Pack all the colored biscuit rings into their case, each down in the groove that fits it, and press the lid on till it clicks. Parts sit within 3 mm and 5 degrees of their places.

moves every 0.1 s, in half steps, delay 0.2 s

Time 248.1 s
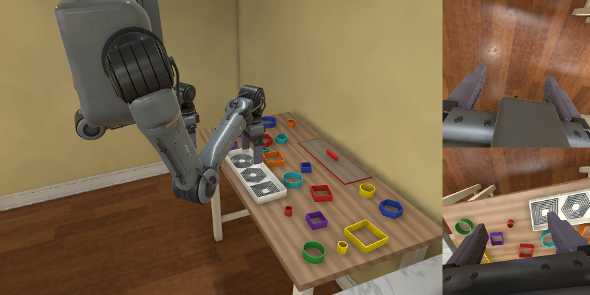C531 R517655494500600500467500594094e474626418 L457668545500600500533500406094e379621503

hold
R500504500 L500504500
R500516500e500516500 L500516500e500516500
R500530500e500532500 L500530500e499532502
R500542500e500540500 L500540500e500540500
R500548500e499540497 L500548500e502540494
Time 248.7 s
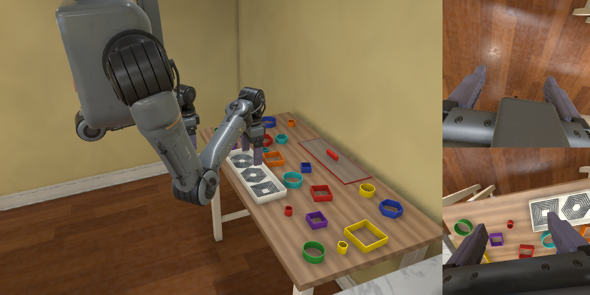C531 R517658494500600500467500594094e474628418 L457671545500600500533500406094e379622503

R500548500e499540497 L500550500e502540494
R500542500e498540499 L500542500e501540498
R500538500e500540500 L500538500e499540502
R500538500e500540500 L500536500e499540502
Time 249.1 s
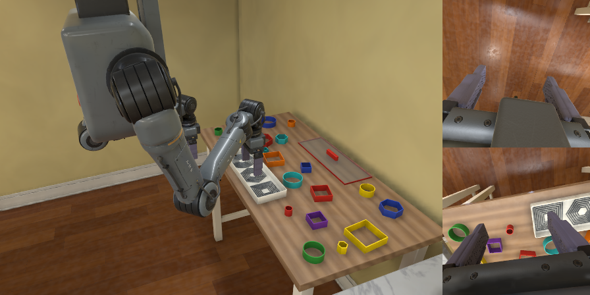C531 R517668494500600500467500594094e474637418 L457682545500600500533500406094e379631502

R500540500e500540500 L500538500e500540500
R500540500e500540500 L500540500e500540500
R500538500e500540500 L500540500e499540502
R500538500e500540500 L500538500e499540502
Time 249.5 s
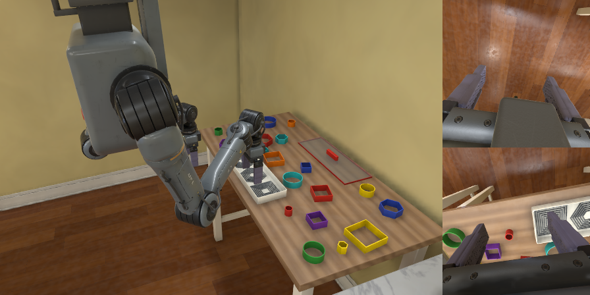C531 R517677494500600500467500594094e474646418 L457690545500600500533500406094e379640502

R500532500e502540501 L500532500e499540504
R500520500e504532501 L500520500e498532506
R500506500
hold
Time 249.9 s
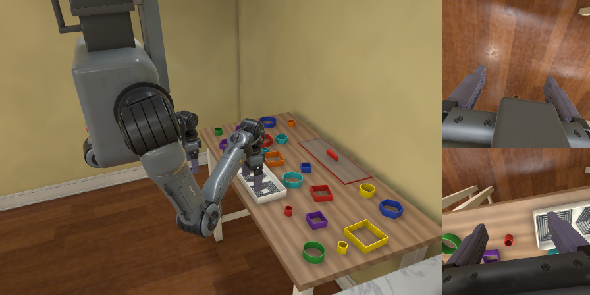C531 R517685494500600500467500594094e474655418 L457698545500600500533500406094e379649503

hold
L500502500
hold
R502500501
R506498507501500496500
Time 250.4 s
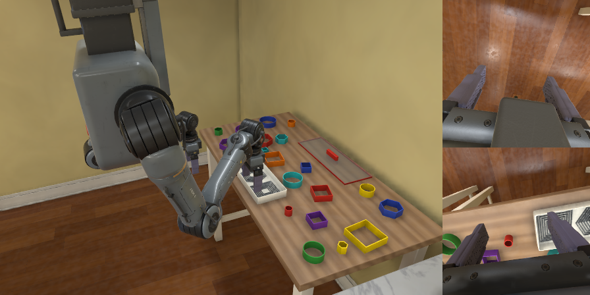C531 R517685494500600500467500594094e475656418 L457698545500600500533500406094e379651503

R515494521504498489500
R528488539506494479500
R536480557512492470500e533490509
R541472576516488463500e538486513
